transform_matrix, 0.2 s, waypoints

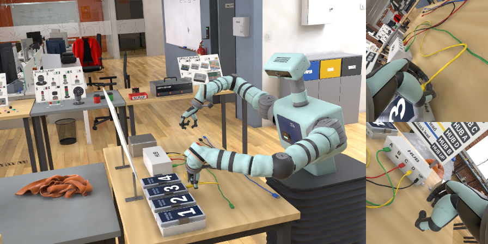R 498 -328 132, 0 0 -100, 100 0 0, 15, tips 14 20 91, 14 59 92, 5 37 62. L 619 108 32, 0 0 -100, 0 100 0, 0, tips 15 -31 90, 16 -44 91, 6 -37 53. Base. Camera 1011 1408 696, -26 -93 -28, -96 28 -5
right matrix: -0.001 1.000 -0.003 0.498 1.000 0.001 0.000 -0.328 0.000 -0.003 -1.000 0.132; gripper: 0.015; thumb: 0.014 0.020 0.091; index: 0.014 0.059 0.092; middle: 0.005 0.037 0.062
left matrix: -1.000 0.004 0.004 0.619 0.004 1.000 -0.005 0.108 -0.005 -0.005 -1.000 0.032; gripper: 0.000; thumb: 0.015 -0.031 0.090; index: 0.016 -0.044 0.091; middle: 0.006 -0.037 0.053
base: 0.000 0.000 0.000

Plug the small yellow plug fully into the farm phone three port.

right matrix: -0.002 1.000 -0.006 0.499 1.000 0.002 -0.001 -0.328 -0.001 -0.006 -1.000 0.131; gripper: 0.014; thumb: 0.014 0.021 0.091; index: 0.014 0.059 0.091
left matrix: -1.000 0.003 0.005 0.626 0.003 1.000 -0.004 0.109 -0.005 -0.004 -1.000 0.031; thumb: 0.016 -0.039 0.086; index: 0.018 -0.037 0.087; middle: 0.006 -0.038 0.052
